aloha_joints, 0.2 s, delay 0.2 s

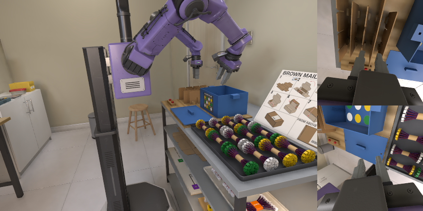R joints 145 41 28 104 -2 -67 18, 482 -170 248, -7 51 -86, 28 -81 -51, 26. L joints 143 -12 -15 93 39 -64 -2, 541 279 200, -1 1 -100, -1 -100 -1, 26. Torso joints 757. Base. Camera -6 -997 407, 18 94 -29, 97 -21 -7
[2.487, -0.203, -0.264, 1.621, 0.689, -1.115, -0.034, 0.28, 2.533, 0.717, 0.482, 1.817, -0.034, -1.174, 0.310, 0.28, 0.757, 0.000, 0.000, 0.000]

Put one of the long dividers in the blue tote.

[2.349, -0.177, -0.207, 1.563, 0.624, -0.981, -0.019, 0.28, 2.358, 0.835, 0.624, 1.848, 0.126, -1.032, 0.190, 0.28, 0.757, 0.000, 0.000, -0.001]
